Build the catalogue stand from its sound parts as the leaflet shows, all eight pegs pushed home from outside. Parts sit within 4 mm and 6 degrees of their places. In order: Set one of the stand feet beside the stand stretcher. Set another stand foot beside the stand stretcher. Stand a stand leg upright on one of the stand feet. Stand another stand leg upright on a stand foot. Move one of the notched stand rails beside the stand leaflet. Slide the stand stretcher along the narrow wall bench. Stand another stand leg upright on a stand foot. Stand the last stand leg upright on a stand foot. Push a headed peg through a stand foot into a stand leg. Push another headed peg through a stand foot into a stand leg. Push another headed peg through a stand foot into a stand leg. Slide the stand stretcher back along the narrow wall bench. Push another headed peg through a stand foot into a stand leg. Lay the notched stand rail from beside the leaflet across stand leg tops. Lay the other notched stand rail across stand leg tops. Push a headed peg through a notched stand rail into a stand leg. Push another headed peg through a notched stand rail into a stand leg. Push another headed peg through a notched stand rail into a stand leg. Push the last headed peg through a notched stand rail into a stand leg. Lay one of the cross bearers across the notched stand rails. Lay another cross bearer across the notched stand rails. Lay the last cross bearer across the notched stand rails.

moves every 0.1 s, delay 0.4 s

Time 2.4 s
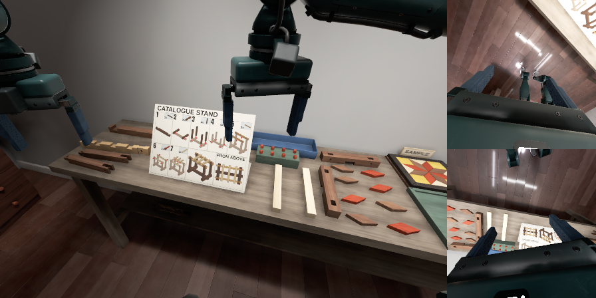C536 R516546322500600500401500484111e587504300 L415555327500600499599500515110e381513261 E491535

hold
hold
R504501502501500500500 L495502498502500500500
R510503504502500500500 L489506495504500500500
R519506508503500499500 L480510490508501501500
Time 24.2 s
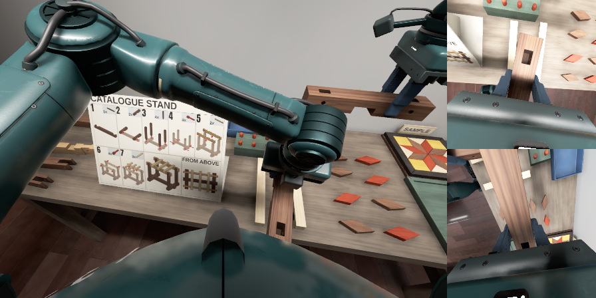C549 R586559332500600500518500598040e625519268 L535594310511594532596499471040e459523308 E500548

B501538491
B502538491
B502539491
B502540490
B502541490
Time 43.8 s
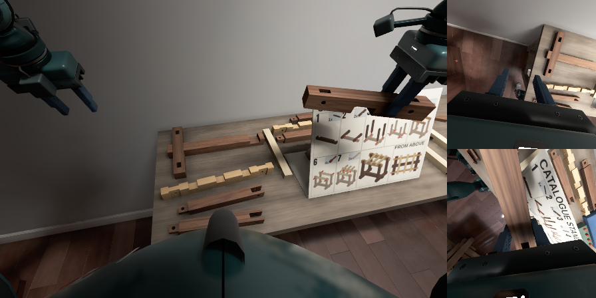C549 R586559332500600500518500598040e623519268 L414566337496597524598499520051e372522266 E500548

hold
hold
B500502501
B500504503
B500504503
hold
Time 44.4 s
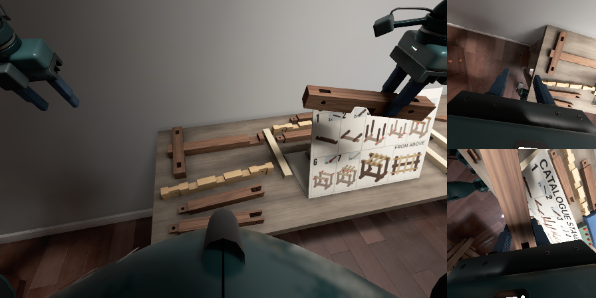C549 R586559332500600501518500598040e623519268 L411561334495597524598500520051e370523261 E500548

hold
hold
hold
hold
hold
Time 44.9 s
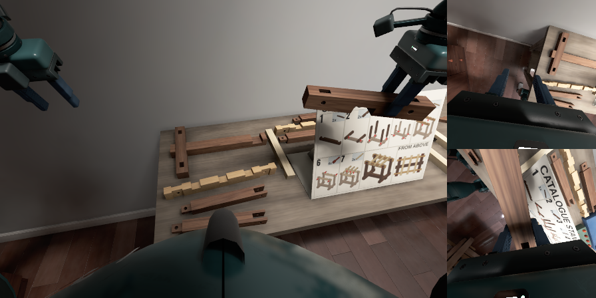C549 R586559332500600500518499598040e623519268 L411561334495597524598500520051e370523261 E500548

hold
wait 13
R494501498500502500500
R487503497500504500500
R476506495501506499500
R466510494501509498500
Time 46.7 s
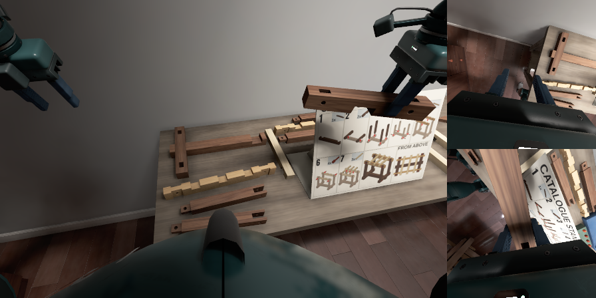C549 R586559332500600501518500598040e623519268 L411561334495597524598500520051e370523261 E500548

R456515494500513498500
R451518496500516499500e481490524
R450520501500518499500e475489529
R451522507500520499500e469492534
R455525514500521499500e465497536
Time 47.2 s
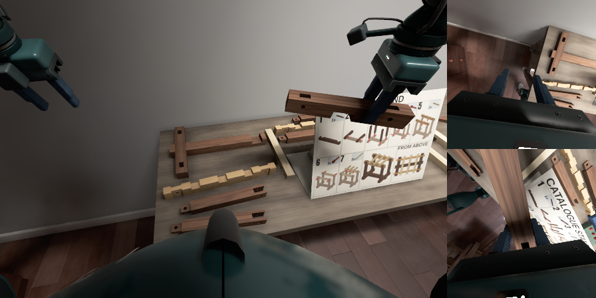C549 R574563330503600501530498595040e621518271 L411561334495597524598500520051e370523261 E500548

R458527521500522499500e462502536
R463530527501522499500e460506534
R467533531502521499500
R474537534503520500500
R480540536504519500500
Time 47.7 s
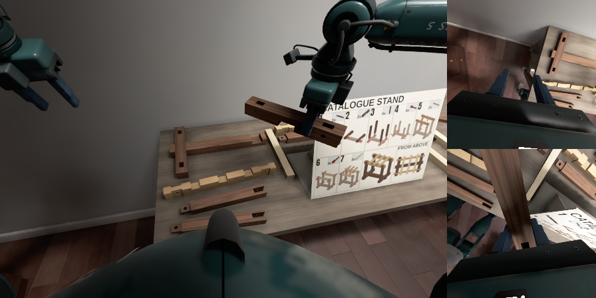C549 R547576333506600499562497578040e607513288 L411561334495597524598500520051e370523261 E500548

R488543537506518500500
R494544537507517501500
R501545536507517501500
R506543533507516501500
R508537526507513501500
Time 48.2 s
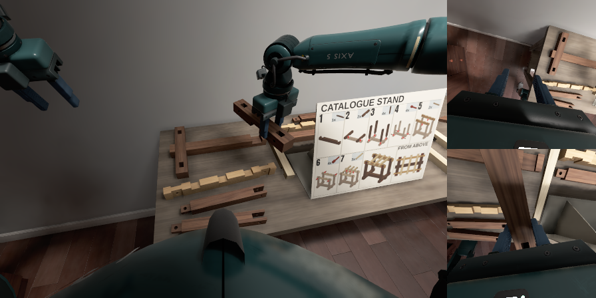C549 R532596350507600499587494549040e586521304 L411561334495597524598500520051e370523261 E500548

R508531519506509501500
R506523512504505501500
R504516506
R502508503501501500500
R501503501
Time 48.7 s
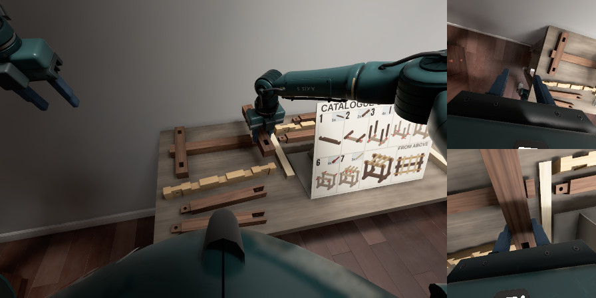C549 R532619366506600508597492522040e576536310 L411561334495597524598500520051e370523261 E500548

R501501500
R501501500
hold
hold
hold
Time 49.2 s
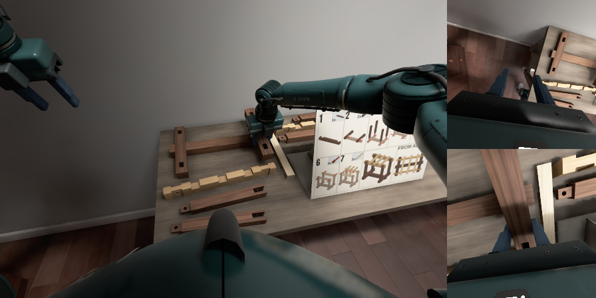C549 R533625369506599510598493518040e574541310 L411561334495597524598500520051e370523261 E500548

R499501500500500499500
R499504499
R500506499
R500505500501500500500
R498502500
R496500499
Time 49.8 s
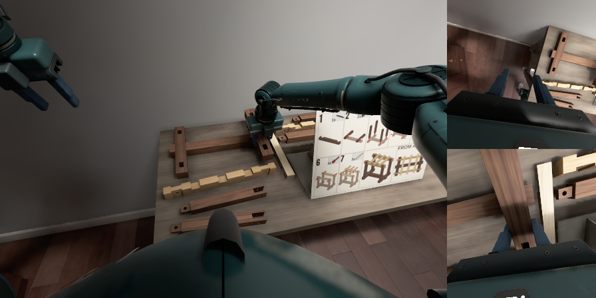C549 R533626369506599509598492518040e574541310 L411561334495597524598500520051e370523261 E500548

R497501500500500502500
R499502500499500505500
R500504500499499506500
R500505500500499505500
R500507500500500504500
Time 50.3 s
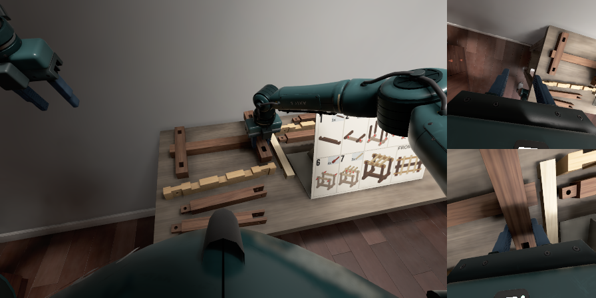C549 R532628368507599510598492518040e573542310 L411561334495597524598500520051e370523261 E500548

R500507500
R500505501500500500500
R500501503
R500500503
R500500503
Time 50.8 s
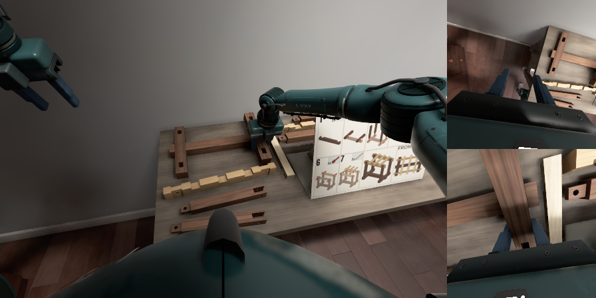C549 R532631368498600508598501518040e576545309 L411561334495597524598500520051e370523261 E500548

R501499502498500499500
R501498502496500499500
R500499501495500499500
R500501501496500499500
R500505500498501499500
